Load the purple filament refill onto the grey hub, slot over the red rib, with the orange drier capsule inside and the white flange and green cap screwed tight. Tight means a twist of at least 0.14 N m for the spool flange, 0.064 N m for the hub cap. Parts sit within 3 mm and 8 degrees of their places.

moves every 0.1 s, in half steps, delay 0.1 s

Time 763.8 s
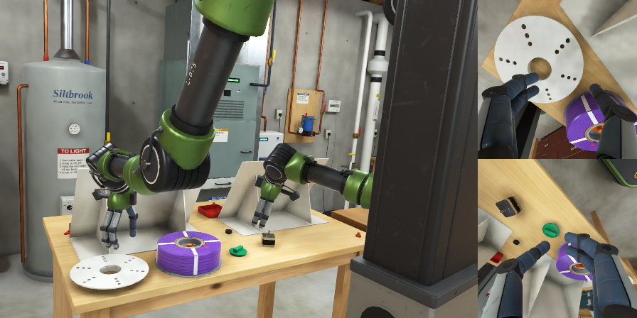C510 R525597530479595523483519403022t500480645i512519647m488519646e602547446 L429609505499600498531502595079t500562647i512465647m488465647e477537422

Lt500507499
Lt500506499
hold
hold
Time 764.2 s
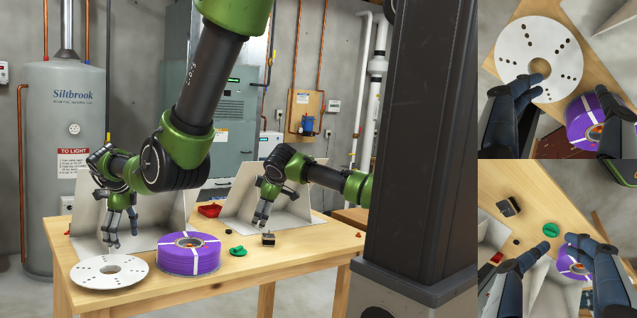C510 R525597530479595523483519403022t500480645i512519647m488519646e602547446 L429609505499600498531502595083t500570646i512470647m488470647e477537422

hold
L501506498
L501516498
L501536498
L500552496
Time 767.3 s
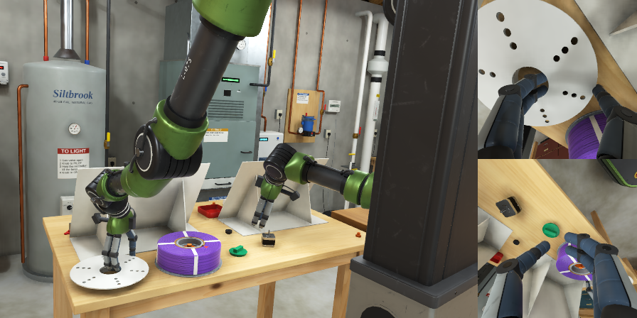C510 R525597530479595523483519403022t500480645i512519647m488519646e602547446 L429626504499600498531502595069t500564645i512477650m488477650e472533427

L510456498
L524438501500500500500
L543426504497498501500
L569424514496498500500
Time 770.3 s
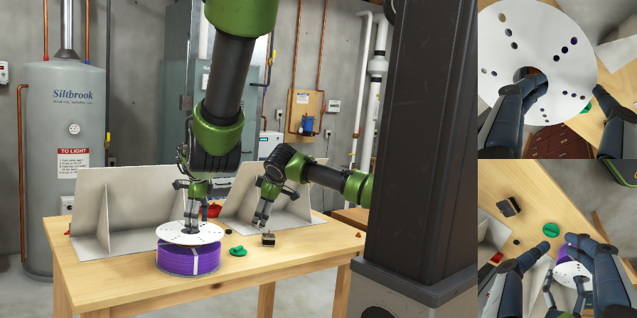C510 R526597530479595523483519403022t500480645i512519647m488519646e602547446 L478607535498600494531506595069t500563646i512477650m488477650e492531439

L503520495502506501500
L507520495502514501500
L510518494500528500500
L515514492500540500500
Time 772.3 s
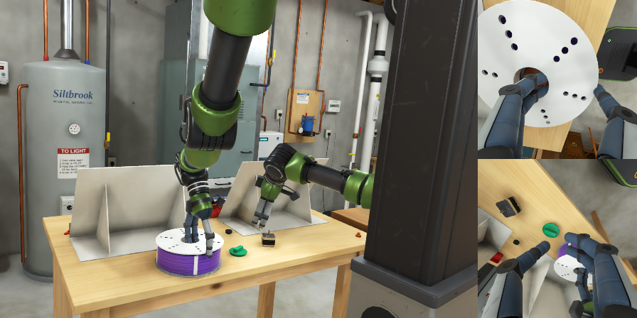C510 R526597530479595523483519403022t500480645i512519647m488519646e601547446 L480613516498600506551506414069t500564645i512477650m488479650e490522450

L459502488499620502500
L457502496498620504500
L458500504500620504500
L459500511501620503500
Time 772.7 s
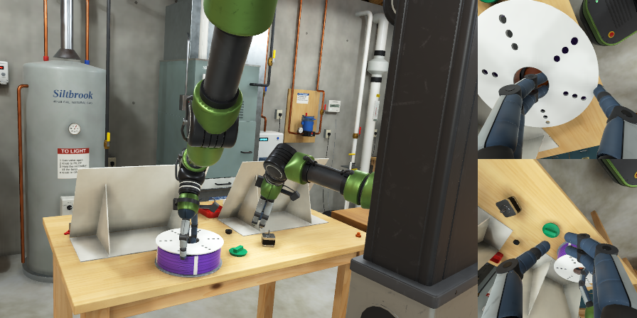C510 R525597530479595523483519403022t500480645i512519647m488519646e601547446 L473613515503600506485506401069t500564645i512478650m488479650e490520452

L462502517501620503500
L466502523501620503500
L471502530503620504500
L477500533503620504500
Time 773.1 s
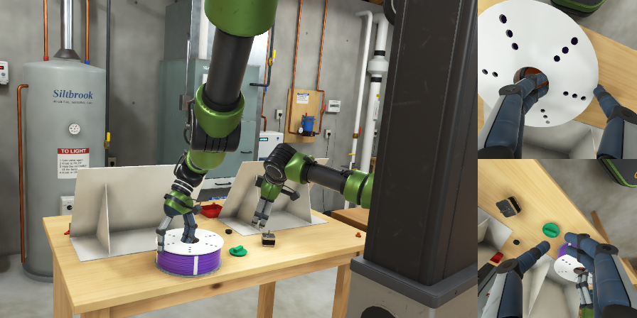C510 R525597530479595523483519403022t500480645i512519647m488519646e601547446 L467613518506600503426507434069t500564645i512478650m488479650e492522450

L484500537504620502500
L491500540502620501500
L499502542502620501500
L506502541504618502500
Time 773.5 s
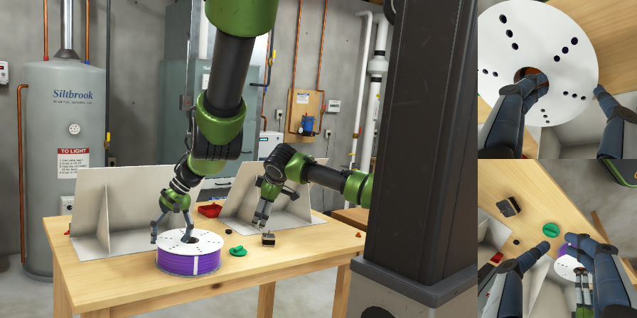C510 R525597530479595523483519403022t500480645i512519647m488519646e602547446 L465613524507600499400507496069t500564645i512478650m488479650e493526446

L513500538504614500500
L517500533504608500500
L516500526504588500500
L513500518504564500500
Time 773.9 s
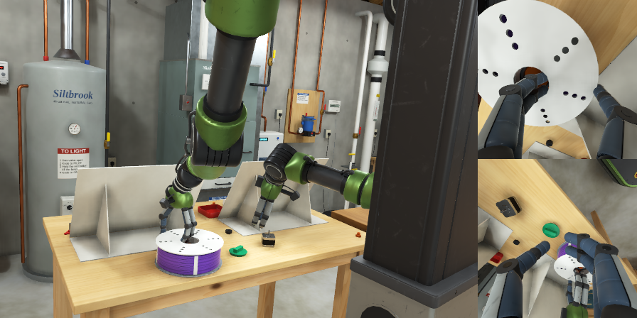C510 R525597530479595523483519403022t500480645i512519647m488519646e602547446 L466614531505600495419507558069t500564645i512478650m488479650e493529443

L509500509503536499500
hold
hold
hold
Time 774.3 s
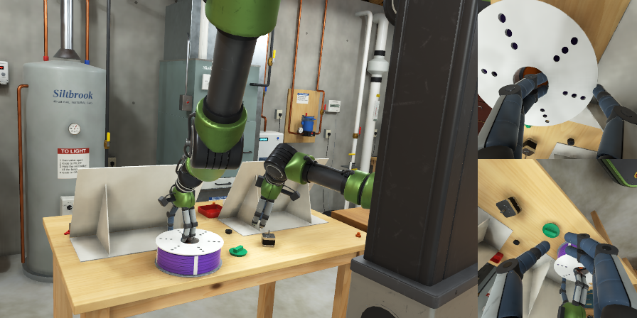C510 R526597530479595523483519403022t500480645i512519647m488519646e602547446 L468614532504600495433506574069t500564645i512477650m488478650e493530441

hold
Lt500500502i500492500m500492500
Lt500497503m500493500
Lt500496503i500492500m500493500
Lt500498502i500495500m500493500
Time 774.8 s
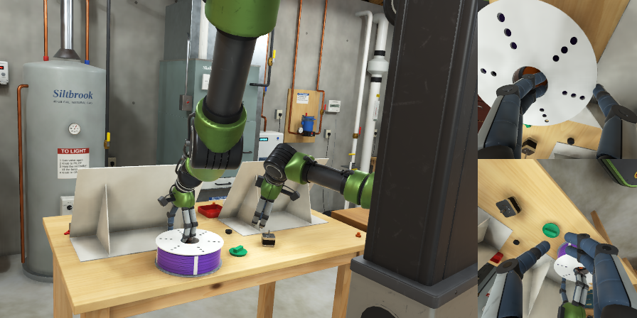C510 R525597530479595523483519403022t500480645i512519647m488519646e601547446 L468614533504600496433506574074t500564647i512472650m488473650e493530441

Lt500502501i500499500m500497500
Lt500507499i500501500m500499500
Lt500513496i500502500m500501500
Lt500513495
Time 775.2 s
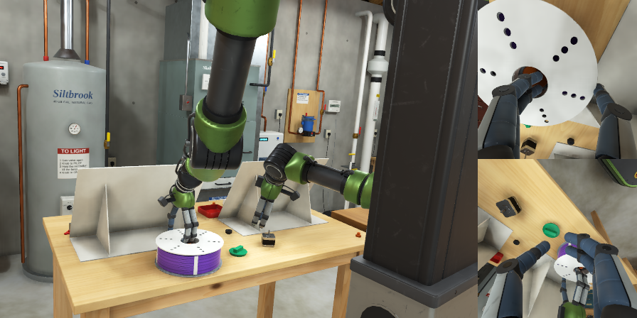C510 R526597530479595523483519403022t500480645i512519647m488519646e602547446 L468614533504600496433506574081t500567648i512469650m488468650e493530441

Lt500504498i500499499m500500499
Lt500497500i500496498m500497498
Lm500496498
L499498497i500497498m500497498
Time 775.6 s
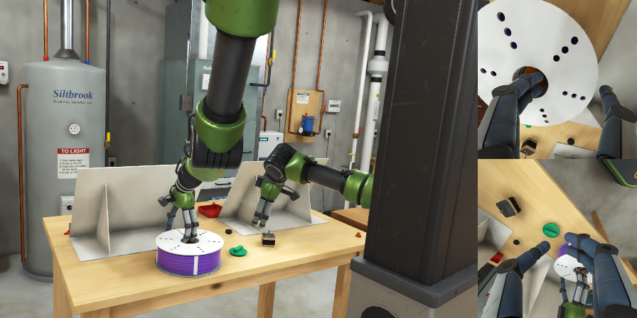C510 R526597530479595523483519403022t500480645i512519647m488519646e602547446 L468614533504600496433506574089t500575645i512469649m488469649e493530441

Li500499498m500500498
Li500501498
L498498495502492501500i500501499
L496500491503478504500
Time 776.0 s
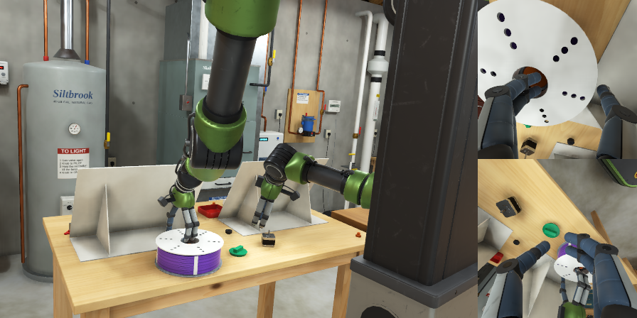C510 R526597530479595523483519403022t500480645i512519647m488519646e602547446 L468614533504600496433506574088t500572645i512467647m488467647e493530441

L493500483503450504500
L487500473503418504500
L483498462502390501500
L484498456502372501500
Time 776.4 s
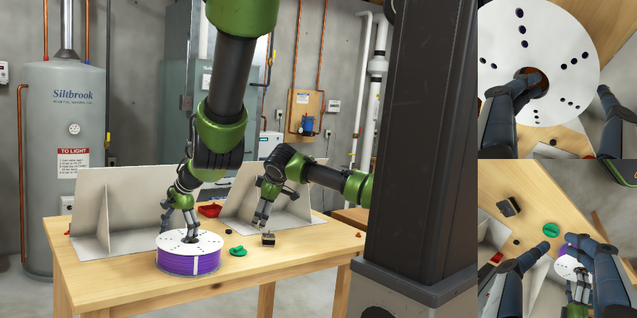C510 R526597530479595523483519403022t500480645i512519647m488519646e602547446 L466614530504600498413504549088t500572645i512467647m488467647e494530441

L493498452500362500500
L503498450497360501500
L512496450497360501500
L521496453497360501500
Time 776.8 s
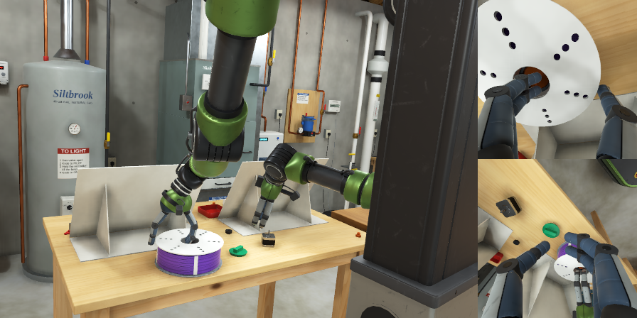C510 R526597530479595523483519403022t500480645i512519647m488519646e602547446 L465614522504600502404505473088t500572645i512467647m488467647e494527445

L530496457497358501500
L538496463496358498500
L544496470496360498500
L548496479497360496500
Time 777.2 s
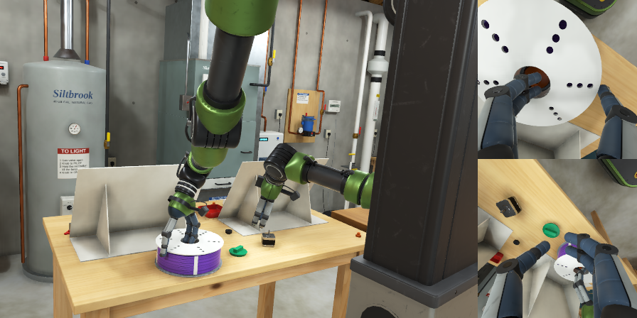C510 R526597530479595523483519403022t500480645i512519647m488519646e602547446 L470614516501600505454505411088t500572645i512467647m488467647e492521452

L550496489497360496500
L552496499499358497500
L551496510500358496500
L546496521500358496500
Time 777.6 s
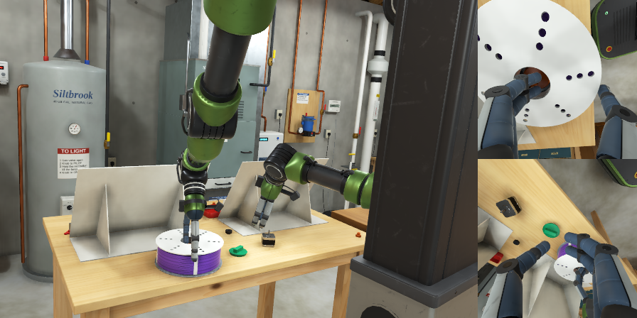C510 R526597530479595523483519403022t500480645i512519647m488519646e602547446 L478614516497600504533505406088t500572645i512467647m488467647e490516455

L538496530500358496500
L531496536500358496500
L523496543502358496500
L514496547504358497500
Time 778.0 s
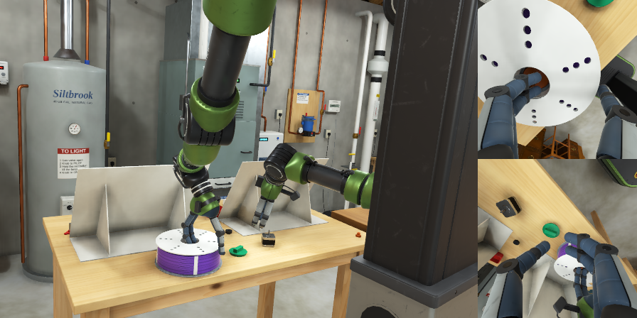C510 R526597530479595523483519403022t500480645i512519647m488519646e602547446 L484614521495600501591505460088t500572645i512467647m488467647e489519452

L505496547504358497500
L495498547504358497500
L485498544504362497500
L475498541504366500500
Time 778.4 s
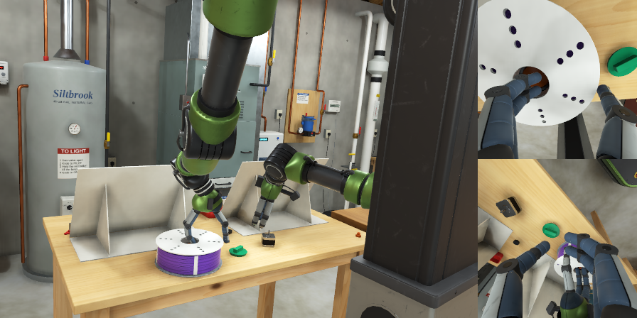C510 R526597530479595523483519403022t500480645i512519647m488519646e602547446 L484614529496600497592505539088t500572645i512467647m488467647e489526445

L474496534504382500500
L478496522504408500500
L486496515504440500500
L493498505
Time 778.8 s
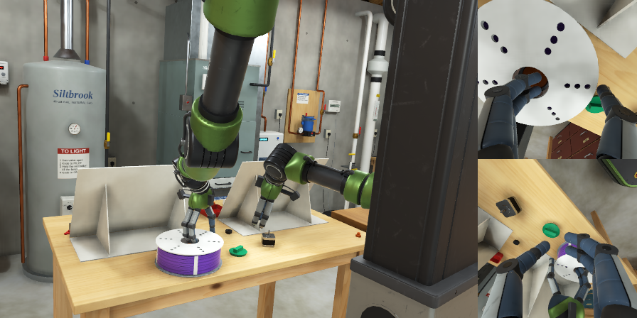C510 R526597530479595523483519403022t500480645i512519647m488519646e602547446 L480614534499600496550504587088t500572645i512467647m488467647e491529441

hold
hold
L499498497502500501500
hold
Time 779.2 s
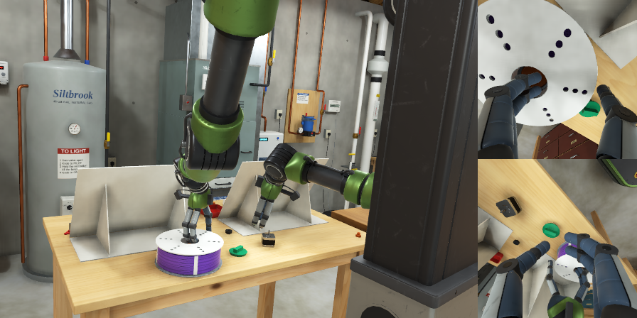C510 R526597530479595523483519403022t500480645i512519647m488519646e602547446 L479614534499600497542504591088t500572645i512467647m488467647e491530440

hold
Lt500496500i500507500m500508500
L501498498t500494501i500504502m500504502
Lt500493501i500505501m500505501
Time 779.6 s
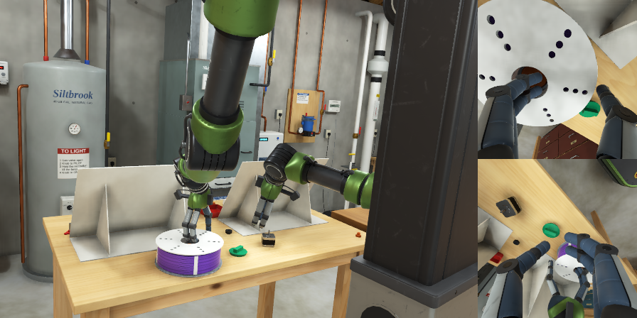C510 R526597530479595523483519403022t500480645i512519647m488519646e602547446 L479614534499600497542503591083t500570645i512470647m488471647e491530440

Lt500492501i500505501m500505501
Lt500493501i500505501m500506501
Lt500493500i500505501m500506501
Lt500492501i500506501m500506501
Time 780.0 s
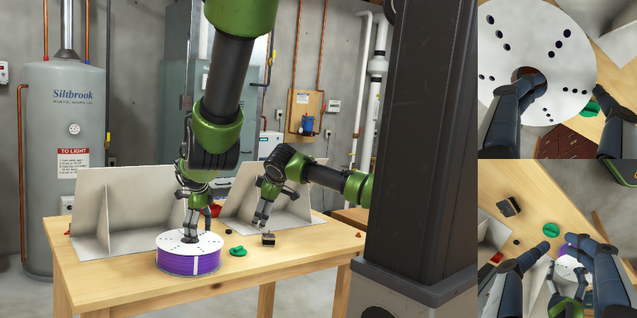C510 R526597530479595523483519403022t500480645i512519647m488519646e602547446 L479614535499600497542503591071t500563646i512475649m488474649e492530440

Lt500491501m500507500
Lt500489501i500508499m500507499
Lt500488501
Li500507499
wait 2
L503500495503512499500
L509500491503528499500
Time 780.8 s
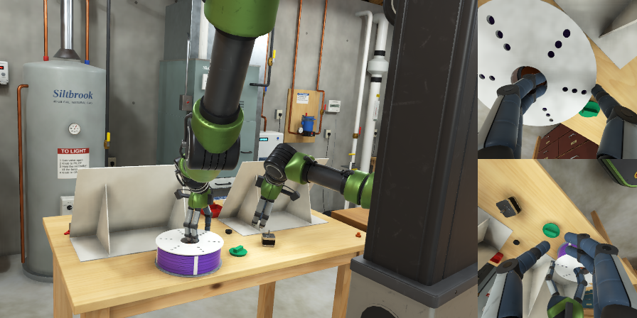C510 R526597530479595523483519403022t500480645i512519647m488519646e602547446 L479614535499600496542504591069t500561645i512475650m488475650e492530440

L517502484500556500500
L522502478500582500500
L524502470501602498500
L522502464501612498500
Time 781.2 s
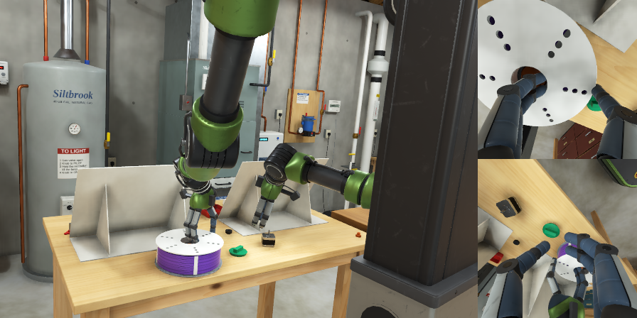C510 R526597530479595523483519403022t500480645i512519647m488519646e602547446 L482614533497600497564504576069t500562645i512476650m488476650e491529442

L516502459501616498500
R499498497 L511502456501618498500
L503502454499618497500
L495502455499618497500
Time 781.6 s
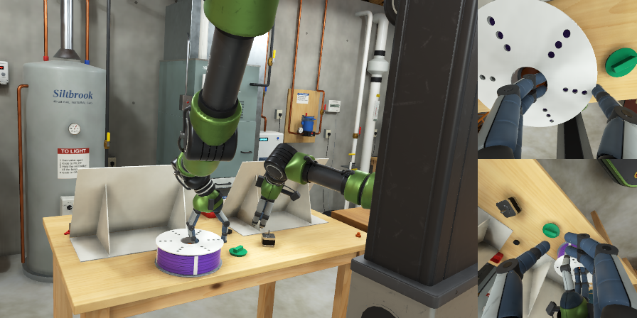C510 R526597530479595523483519403022t500480645i512519647m488519646e601547446 L485614527495600500598504521069t500562645i512476650m488476650e490526445

L488502456498618499500
L483502458498618499500
L477500462498618499500
L470500465498620499500
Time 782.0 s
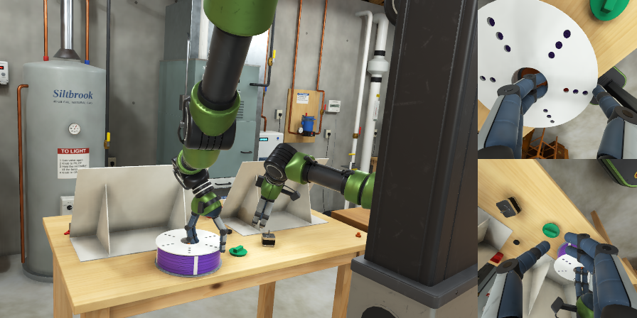C510 R526597530479595523483519403022t500480645i512519647m488519646e601547446 L484614520496600503589504455069t500563645i512476650m488477650e489521451

L465500471498620499500
L462500477499620502500
L459500484499618502500
L458500490499618502500
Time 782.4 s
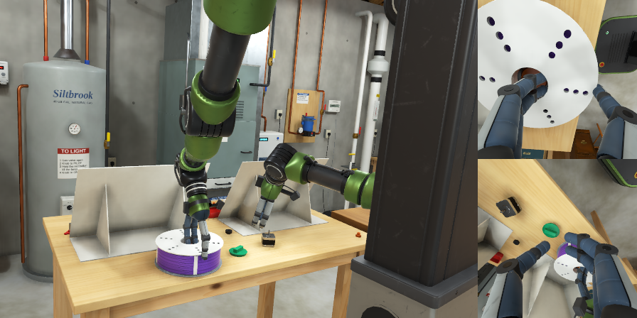C510 R526597530479595523483519403022t500480645i512519647m488519646e601547446 L479615516499600504541504409069t500563645i512476650m488477650e489515456

L459500497499618502500
L460500505499618502500
L461500512501618503500
L464500518501620503500
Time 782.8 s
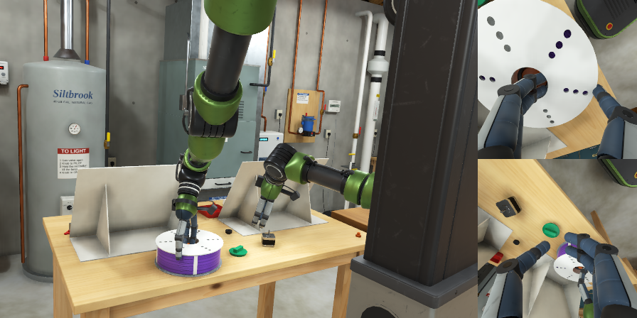C510 R525597530479595523483519403022t500480645i512519647m488519646e601547446 L472615515502600504475504403069t500563645i512476650m488477650e490516456

L470500525501620503500
L474500530501620503500
L480500535501618503500
L488500538502618501500
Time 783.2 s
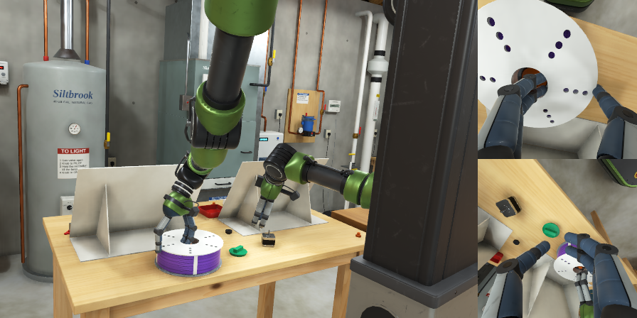C510 R525597530479595523483519403022t500480645i512519647m488519646e602547446 L466615519504600502419504441069t500563645i512476650m488477650e492522451

L496500540502618501500
L503500539504618502500
L506500537504608502500
L512502530504596502500
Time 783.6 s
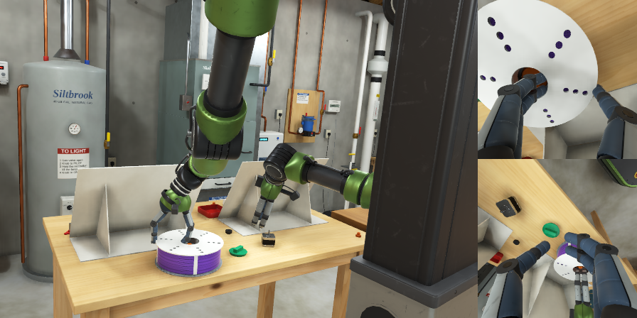C510 R525597530479595523483519403022t500480645i512519647m488519646e602547446 L464615526505600499400505505069t500563645i512476650m488477650e494526446

L513502524502580501500
L513502518502568501500
L513502515502558501500
L512502513503552499500
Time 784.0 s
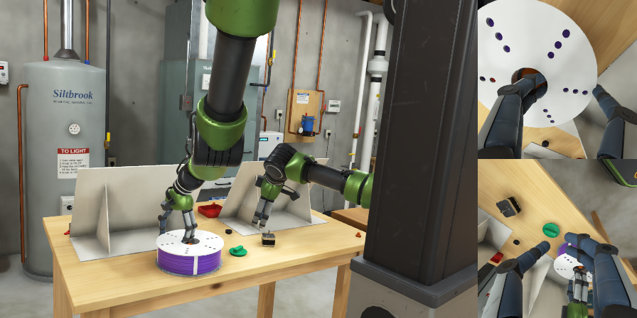C510 R526597530479595523483519403022t500480645i512519647m488519646e602547446 L466615530503600497415504552069t500562645i512476650m488477650e494529443

L511502510503542499500
L508502506503530499500
L504502502502518501500
hold
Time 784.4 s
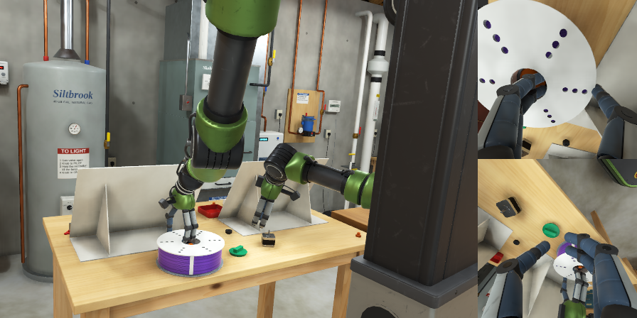C510 R526597530479595523483519403022t500480645i512519647m488519646e602547446 L468615533503600497430504571069t500561645i512474650m488476650e494530441

hold
Li500510499
Li500508499
hold
Lt500500502i500492500m500492500
hold
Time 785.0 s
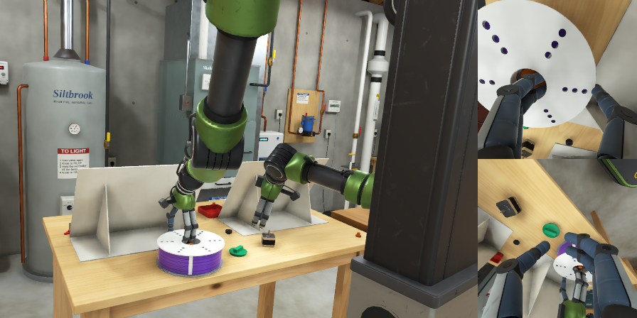C510 R526597530479595523483519403022t500480645i512519647m488519646e602547446 L468615533503600497432504573070t500561645i512474651m488476650e494530441

Lt500497503i500492500m500492500
Lt500498502i500495500m500494500
Lt500501501i500501500m500498500
Lt500505500
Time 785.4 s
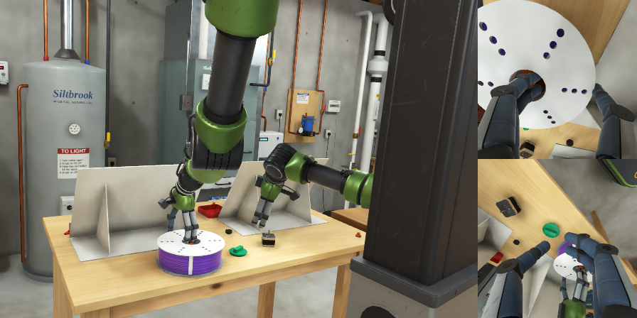C510 R525597530479595523483519403022t500480645i512519647m488519646e602547446 L468615533502600498433503574079t500562648i512465651m488468650e494530441

Lt500509498i500503500
Lt500512496m500498501
Lt500511496
Lt500508497m500496501
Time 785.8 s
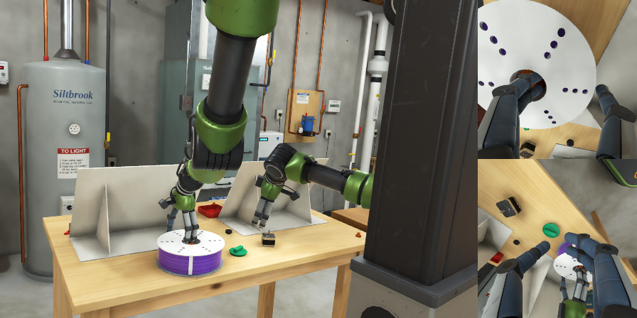C510 R526597530479595523483519403022t500480645i512519647m488519646e602547446 L468615533502600498433503574088t500573645i512468651m488469650e494530441

Lt500505499
Lt500504499m500496500
Lt500505498m500496500
hold
Rt500499500i500501500m500501500 L502498496m500495499
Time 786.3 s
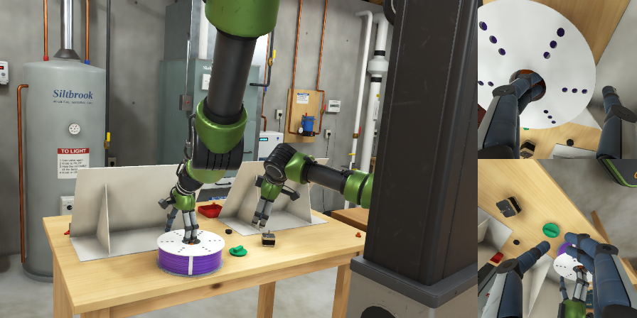C510 R526597530479595523483519403022t500480645i512519647m488519646e602547446 L468615533502600498433503574096t500581643i512468651m488468650e494530441

R496502504502494496500 L502492496
R487506512501484494500 L500482496
R473516527500466487500 L496464489504500500500m500496500
R462522539498452481500 L491446482508500502500m500499501
